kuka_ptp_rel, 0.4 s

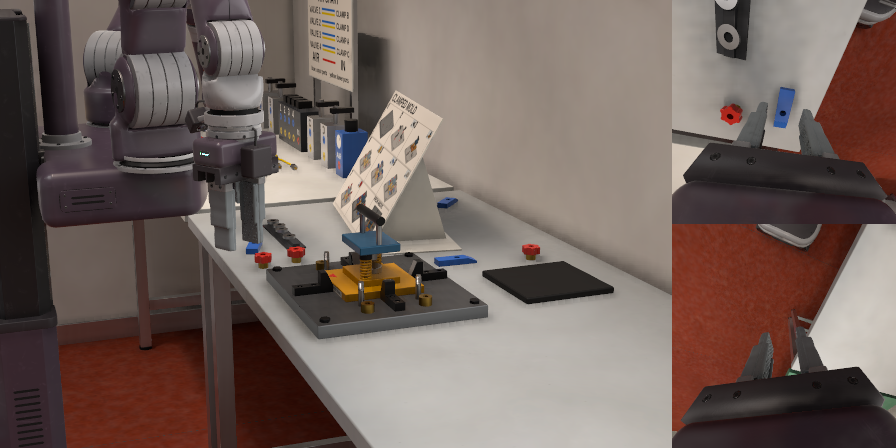R joints 81 6 19 123 0 31 -20, 108 -473 252, 0 -1 -100, 87 49 0, 34. L joints 54 52 18 87 1 22 38, 309 532 58, 1 0 -100, -100 -5 -1, 46. Torso joints 826. Base. Camera -168 -1688 592, 30 92 -26, 95 -32 -1

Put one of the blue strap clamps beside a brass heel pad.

R: PTP_REL {A1 0.03, A2 0.06, A3 0.01, A4 -0.04, A5 0.02, A6 -0.02, A7 -0.05}
L: PTP_REL {A1 0.03, A2 4.68, A3 0.93, A4 -3.06, A5 -0.54, A6 -2.99, A7 -0.05}
